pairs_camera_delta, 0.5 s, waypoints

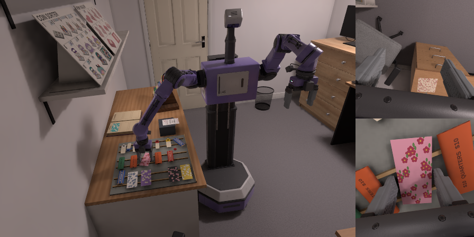R -188 239 1320, 8 86 51, 99 -2 -12, 62. L 524 -64 965, 8 86 51, 99 -12 5, 94. Base. Camera 884, -8 -86 -51

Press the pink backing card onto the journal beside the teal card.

R: position x=-2 y=-14 z=-7 rotation rx=-0.1 ry=+0.0 rz=+0.0 grip=-11 | L: position x=+0 y=+0 z=+0
